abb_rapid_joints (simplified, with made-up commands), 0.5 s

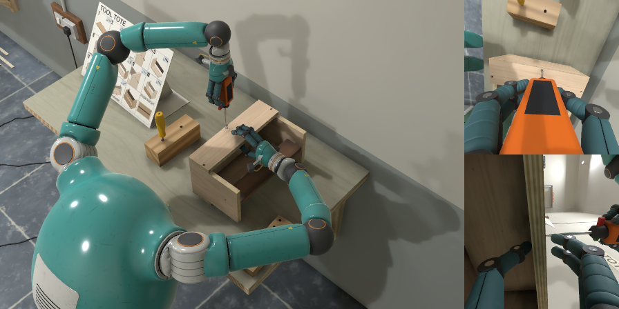R joints 93 58 -84 92 20 40 59, 523 35 175, -2 100 1, 0 -1 100, 29, tips 0 -24 146, 12 23 146, -12 23 146. L joints 147 51 -97 77 -54 95 63, 517 85 322, 2 -2 -100, 99 17 2, 35, tips 0 27 144, 12 -25 146, -12 -25 145. Torso joints 417. Base. Camera -410 -891 1605, 46 47 -76, 69 -72 -3
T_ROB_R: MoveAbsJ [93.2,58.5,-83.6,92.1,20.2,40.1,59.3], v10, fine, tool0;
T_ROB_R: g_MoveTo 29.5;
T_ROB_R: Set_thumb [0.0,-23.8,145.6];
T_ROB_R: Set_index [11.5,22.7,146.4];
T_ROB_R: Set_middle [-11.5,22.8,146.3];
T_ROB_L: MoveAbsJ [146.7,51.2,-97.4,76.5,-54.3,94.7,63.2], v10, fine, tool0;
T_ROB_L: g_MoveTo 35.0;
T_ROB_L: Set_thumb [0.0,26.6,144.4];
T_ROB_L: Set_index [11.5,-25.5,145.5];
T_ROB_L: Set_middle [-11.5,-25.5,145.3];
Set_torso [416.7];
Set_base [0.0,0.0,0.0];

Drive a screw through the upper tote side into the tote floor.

T_ROB_R: MoveAbsJ [93.5,58.4,-83.7,91.8,20.1,40.3,59.5], v10, fine, tool0;
T_ROB_R: g_MoveTo 29.9;
T_ROB_R: Set_thumb [0.0,-24.5,145.6];
T_ROB_R: Set_index [11.5,23.0,146.0];
T_ROB_R: Set_middle [-11.5,22.9,146.2];
T_ROB_L: MoveAbsJ [145.2,51.2,-97.8,77.4,-54.5,93.5,62.9], v30, fine, tool0;
T_ROB_L: g_MoveTo 19.9;
T_ROB_L: Set_thumb [0.0,-9.8,127.3];
T_ROB_L: Set_index [11.5,3.2,134.8];
T_ROB_L: Set_middle [-11.5,3.2,135.4];
Set_torso [415.8];
